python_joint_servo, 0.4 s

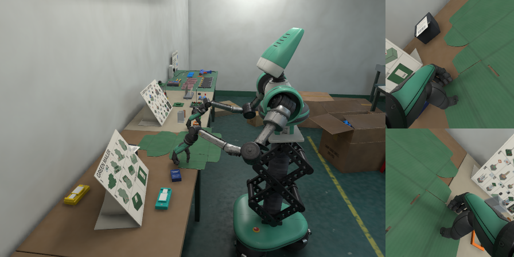R joints 26 26 -17 98 21 -79 19, 550 -233 18, -8 0 -100, 100 1 -8, 56, tips 15 11 124, 21 82 125, 4 83 125, -12 83 122, -28 84 109. L joints 39 38 -36 94 33 -75 32, 560 222 18, -14 0 -99, -99 -1 14, 39, tips 15 -20 125, 21 -74 125, 4 -74 125, -12 -75 122, -27 -77 109. Torso joints 259. Base. Camera 319 1517 824, 13 -90 -41, -99 -14 0
right.servo_j([0.458, 0.460, -0.297, 1.716, 0.373, -1.371, 0.326])
right.gripper.move(0.056)
right.move_thumb(0.015, 0.011, 0.124)
right.move_index(0.021, 0.082, 0.125)
right.move_middle(0.004, 0.083, 0.125)
right.move_ring(-0.012, 0.083, 0.122)
right.move_little(-0.028, 0.084, 0.109)
left.servo_j([0.681, 0.659, -0.632, 1.635, 0.578, -1.312, 0.563])
left.gripper.move(0.039)
left.move_thumb(0.015, -0.020, 0.125)
left.move_index(0.021, -0.074, 0.125)
left.move_middle(0.004, -0.074, 0.125)
left.move_ring(-0.012, -0.075, 0.122)
left.move_little(-0.027, -0.077, 0.109)
torso.move(0.259)
base.move(0.000, 0.000, 0.000)

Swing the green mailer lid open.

right.servo_j([0.522, 0.451, -0.298, 1.780, 0.390, -1.502, 0.345])
right.move_little(-0.028, 0.085, 0.109)
left.servo_j([0.729, 0.691, -0.591, 1.685, 0.641, -1.410, 0.540])
left.gripper.move(0.040)
left.move_thumb(0.015, -0.020, 0.124)
